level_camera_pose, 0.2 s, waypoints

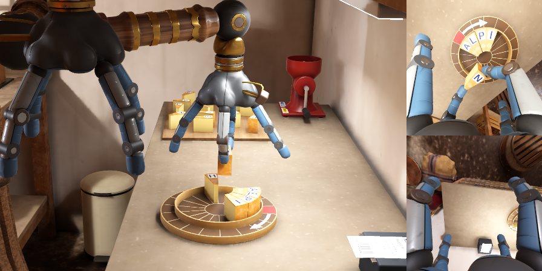R -166 263 760, 0 100 0, 64 0 77, 195, tips 0 -110 179, 109 0 179, 0 109 179, -109 0 179. L 56 432 1215, 0 100 1, -16 1 -99, 55, tips 0 37 178, 128 0 172, 0 -38 178, -116 0 177. Base. Camera 573, 0 31 95, 100 -1 0
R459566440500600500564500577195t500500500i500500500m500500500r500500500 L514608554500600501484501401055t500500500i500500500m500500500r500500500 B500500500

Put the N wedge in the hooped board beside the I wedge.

R458566440500600500564500577195 L513608539500600500503500400041t500493497i501500499m500511496
